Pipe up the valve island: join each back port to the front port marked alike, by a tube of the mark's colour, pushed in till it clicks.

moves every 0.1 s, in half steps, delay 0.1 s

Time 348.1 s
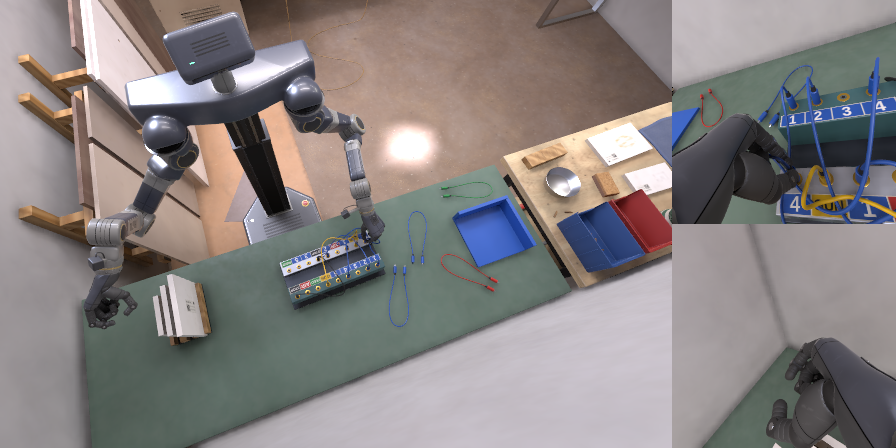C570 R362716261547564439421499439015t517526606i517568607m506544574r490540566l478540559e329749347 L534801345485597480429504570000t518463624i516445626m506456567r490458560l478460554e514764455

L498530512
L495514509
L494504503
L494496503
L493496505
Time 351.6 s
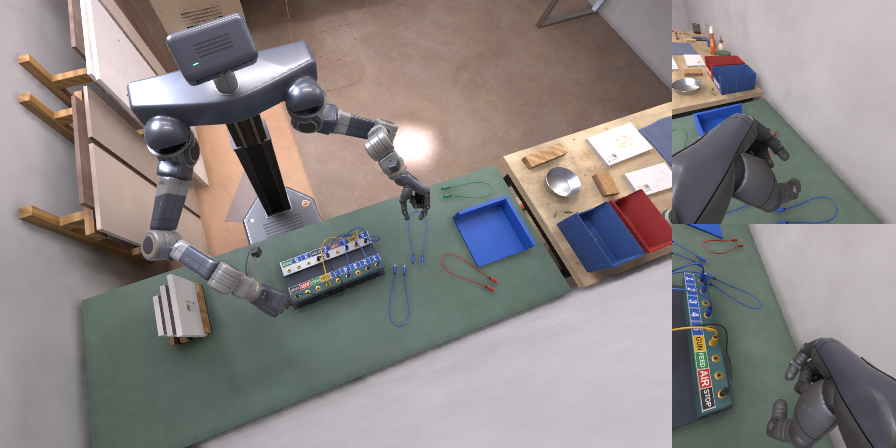C570 R458759280500600501593500464015t517526606i517568607m506544574r490540566l478540559e363735322 L563717336503566425400501496014t515474624i515432626m506457574r490460566l479461559e541738432

R497516505 L507496499
hold
hold
R496502503
hold
hold
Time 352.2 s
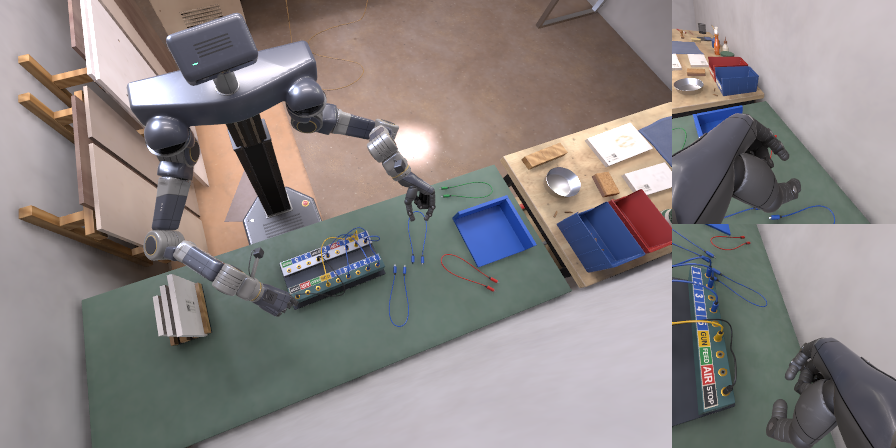C570 R458761280500600500593500464015t517526606i517568607m506544574r490540566l478540559e363736323 L564716336504565424400501495014t515474624i515432626m506457574r490460566l479461559e541738432

L496496500
R496500503
L495496502
hold
hold
B500501500
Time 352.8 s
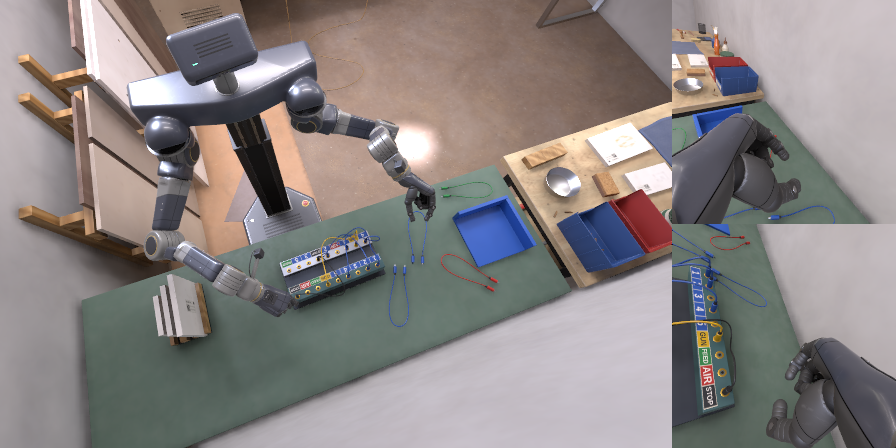C570 R459761280500600500593500464015t517526606i517568607m506544574r490540566l478540559e363736323 L564716335504565424400501495014t515474624i515432626m506457574r490460566l479461559e541738431

B500507503
B501519508
B502531514
R509500512 B502541519
R508498514499498502500 B502549522
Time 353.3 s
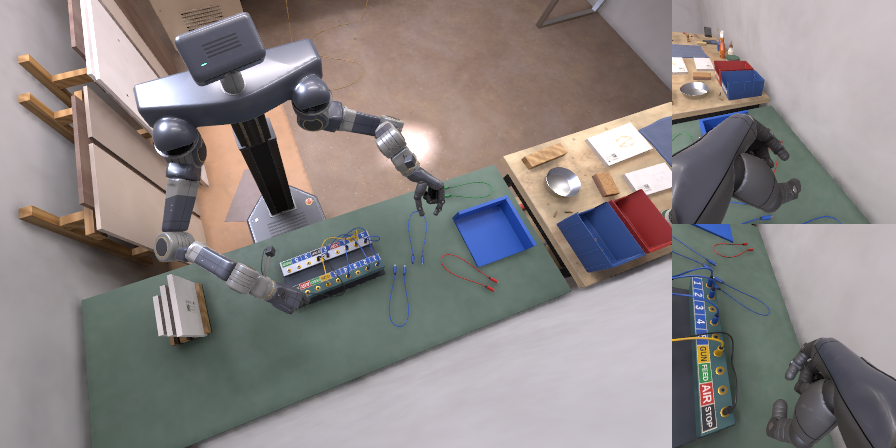C570 R471761283501600500594500467015t517526606i517568607m506544574r490540566l478540559e373736324 L575716341507565425400501492014t515474624i515433626m506457574r490460566l479461559e548738437

L499500513497500501500 B503552524
R492498509 B503551525
B503547524
B502540520
B501529514
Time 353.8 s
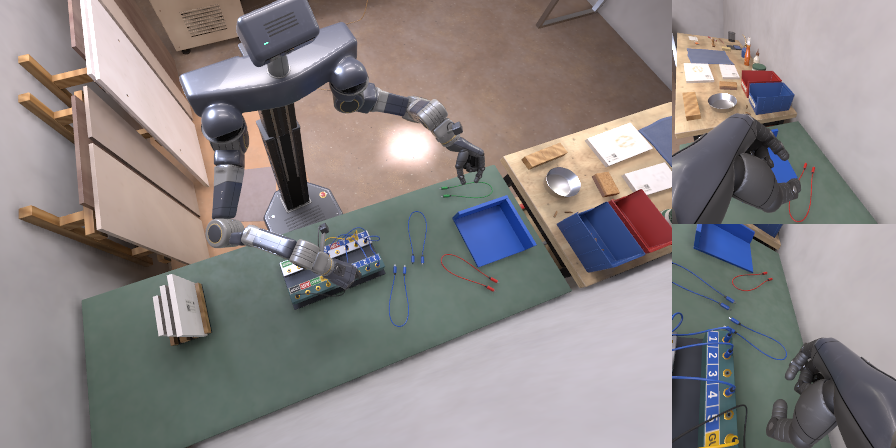C570 R512759303500600499597499477015t517526606i517568607m506544574r490540566l478540559e415735330 L610715372514563424402501482014t515474624i515432626m506457574r490460566l479461559e577738460

B501518508
B502508504
R506504495 B503508505
B504518509
R492496507 B506532514
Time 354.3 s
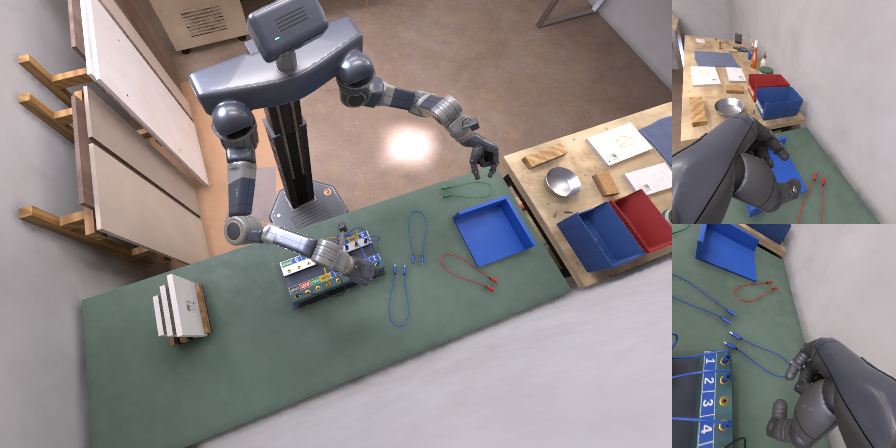C570 R524761303500600500598500479015t517526606i517568607m506544574r490540566l478540559e426734332 L619716373516565425402501480014t515474624i515433626m506457574r490460566l479461559e583738463

L507502510499500502500 B507543518
B509550520
B510553522
B510553522
B508549520
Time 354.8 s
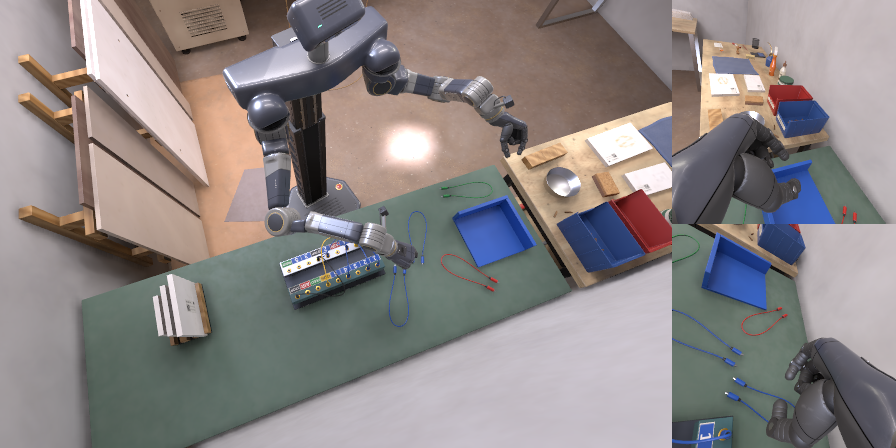C570 R560761318499600500599501487015t517526606i517568607m506544574r490540566l478540559e457734337 L651717396521565426404500473014t515474624i515433626m506457574r490460566l479461559e603738479

B507542517
B505532514
B504520510
B502508504
hold
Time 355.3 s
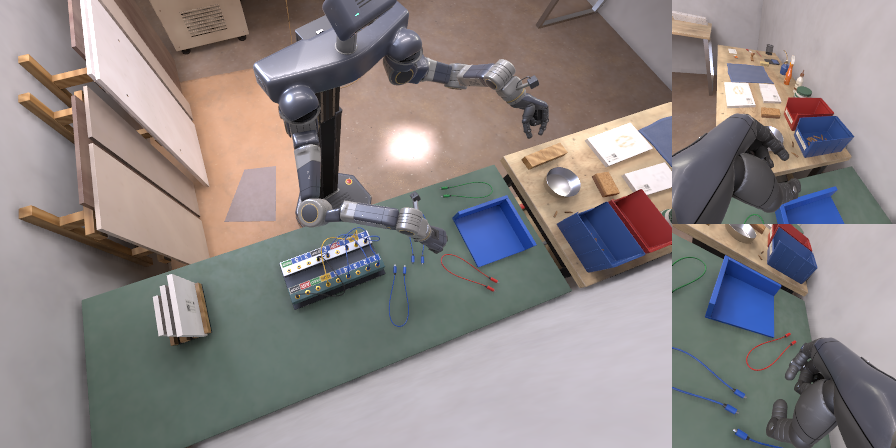C570 R583761330499600500600500492015t517526606i517568607m506544574r490540566l478540559e483735345 L669716413525564427405500468014t515474624i515433626m506457574r490460566l479461559e622738495

hold
hold
R503498506500500500500
hold
R501500504
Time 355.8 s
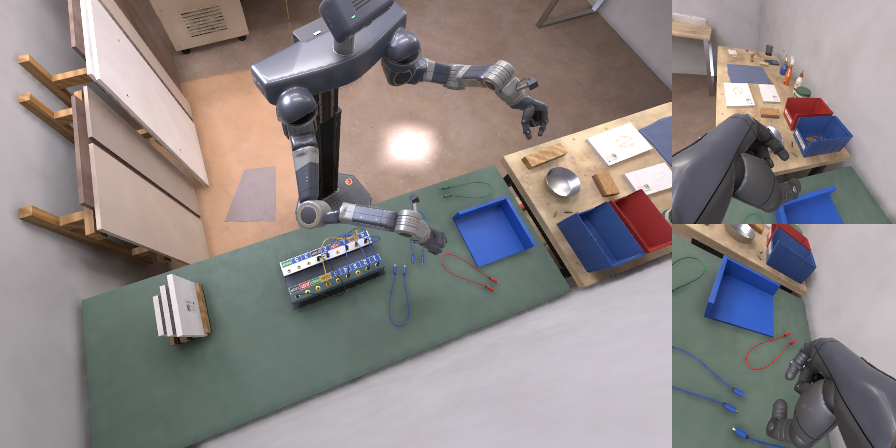C570 R582761329500600500600500492015t517526606i517568607m506544574r490540566l478540559e483734344 L668716411525564428405500468014t515474624i515433626m506457574r490460566l479461559e621738495

hold
hold
hold
R497512500
R500528500
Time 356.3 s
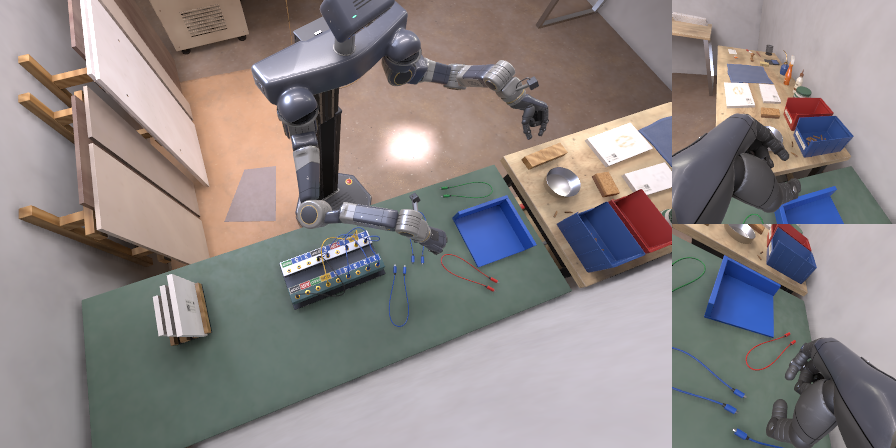C570 R582761329500600500600500492015t517526606i517568607m506544574r490540566l478540559e483735344 L668716411525564428405500468014t515474624i515433626m506457574r490460566l479461559e621738495

R501556499
R501580496
R500600494
R499612493e503540523
R499616496e506538523
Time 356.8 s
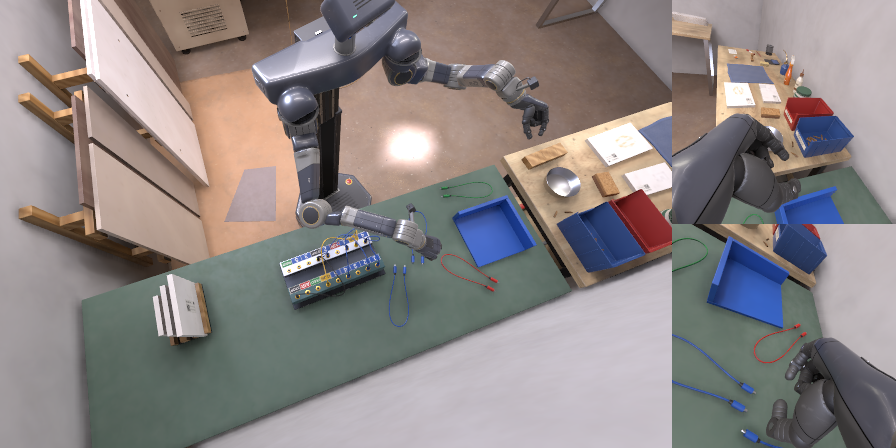C570 R583782328500600501600500492015t517526606i517568607m506544574r490540566l478540559e483743348 L668716411525564428405500468014t515474624i515433626m506457574r490460566l479461559e621738495

R499614499e510538527
R499604499e514534525
R499588499e517526522
R497562500e514516517
R497536500
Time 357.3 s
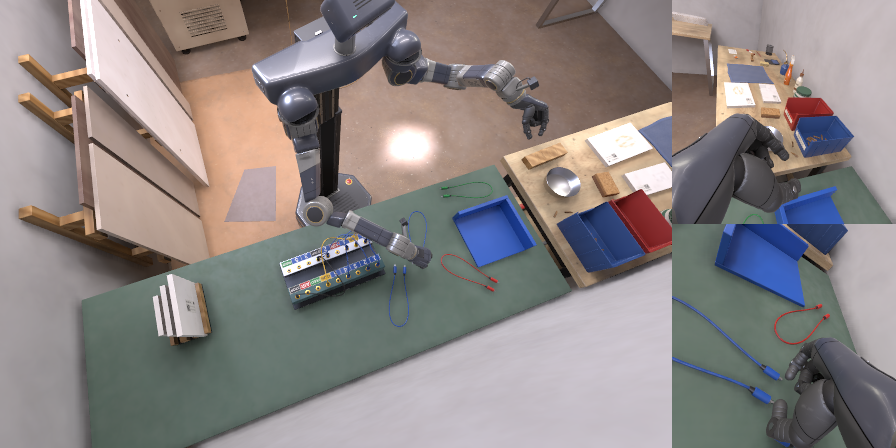C570 R584811328500600501600500492015t517526606i517568607m506544574r490540566l478540559e485754356 L669716411525564428405500468014t515474624i515433626m506457574r490460566l479461559e621738495

R497516500
hold
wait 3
R497498500
R497496500
hold
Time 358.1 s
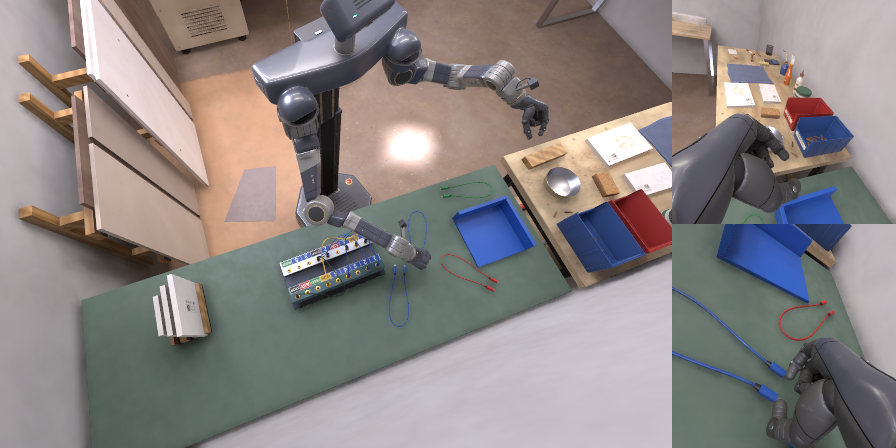C570 R584813327500600500600500492015t517526606i517568607m506544574r490540566l478540559e486754356 L668716411525564428405500468014t515474624i515433626m506457574r490460566l479461559e621738495

hold
hold
R496502499500508500500
R494504497500516500500
R493506496500524500500
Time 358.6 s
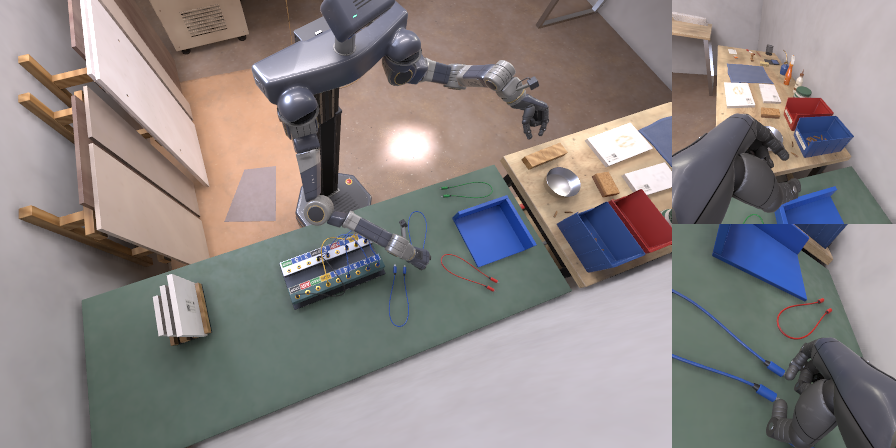C570 R584813327500600500599500488015t517526606i517568607m506544574r490540566l478540559e485754356 L669716411525564428405500468014t515474624i515433626m506457574r490460566l479461559e621738495

R491506494499532499500
R494506494499534499500
R494508494500534500500
R496512496500530500500
R494518497499526499500
